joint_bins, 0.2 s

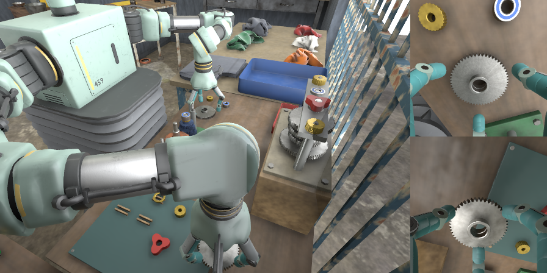R joints 100 43 -102 79 -115 103 17, 576 -305 76, 1 0 -100, -97 24 -1, 68, tips 0 -41 146, 36 21 146, -37 21 146. L joints 84 46 -86 136 -131 113 60, 349 180 32, 0 0 -100, 99 13 0, 94, tips 0 55 146, 48 -27 146, -48 -27 146. Torso joints 260. Base. Camera 620 -465 494, -29 69 -66, 93 37 -2

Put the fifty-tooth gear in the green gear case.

139 143 129 169 127 136 137 95 128 128 128 128 128 128 127 127 128 139 126 135 127 141 135 124 157 128 128 128 128 128 128 128 128 128 128 128 128 128
